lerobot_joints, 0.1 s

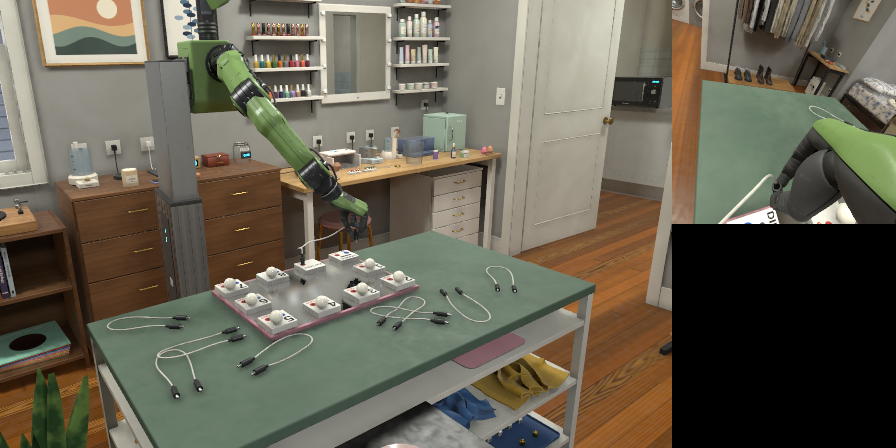R joints -48 72 55 23 104, 234 -685 935, 13 16 -98, 84 -54 2, 1, tips 15 35 124, 16 58 125, 7 44 65, -10 42 58. Torso joints 869. Base. Camera -532 -1949 1415, 46 84 -29, 87 -49 -2
{"j1.pos": -47.6, "j2.pos": 71.8, "j3.pos": 54.6, "j4.pos": 23.2, "j5.pos": 104.0, "grip.pos": 1, "thumb_x.pos": 15.4, "thumb_y.pos": 35.1, "thumb_z.pos": 124.3, "index_x.pos": 15.8, "index_y.pos": 57.6, "index_z.pos": 125.3, "middle_x.pos": 6.6, "middle_y.pos": 43.9, "middle_z.pos": 64.8, "ring_x.pos": -10.0, "ring_y.pos": 42.0, "ring_z.pos": 58.0, "t1.pos": 868.8, "forward.pos": 0.0, "left.pos": 0.0, "turn_left.pos": 0.0}

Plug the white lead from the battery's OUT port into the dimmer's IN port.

{"j1.pos": -44.7, "j2.pos": 68.8, "j3.pos": 48.8, "j4.pos": 32.7, "j5.pos": 109.1, "grip.pos": 0, "thumb_x.pos": 15.6, "thumb_y.pos": 39.9, "thumb_z.pos": 123.0, "index_x.pos": 17.2, "index_y.pos": 52.3, "index_z.pos": 124.0, "middle_x.pos": 6.5, "middle_y.pos": 43.9, "middle_z.pos": 65.0, "ring_x.pos": -10.1, "ring_y.pos": 42.0, "ring_z.pos": 58.1, "t1.pos": 868.8, "forward.pos": 0.1, "left.pos": 0.0, "turn_left.pos": 0.0}
